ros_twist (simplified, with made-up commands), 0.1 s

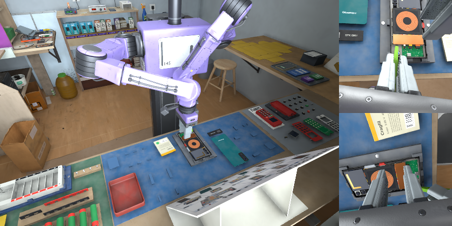R 438 -72 66, 0 0 -100, -99 -13 0, 30. L 362 -20 51, 65 -3 -76, -4 -100 1, 10. Base. Camera 955 -294 618, -75 22 -62, 28 96 0

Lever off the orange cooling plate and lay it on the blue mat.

right_twist: {linear: {x: -0.024, y: 0.057, z: -0.032}, angular: {x: 0.00, y: 0.00, z: 0.00}}
right_gripper: {position: 0.030}
left_twist: {linear: {x: 0.002, y: 0.000, z: -0.013}, angular: {x: 0.00, y: 0.00, z: 0.00}}
left_gripper: {position: 0.000}
cmd_vel: {linear: {x: 0.000, y: 0.000}, angular: {z: 0.00}}
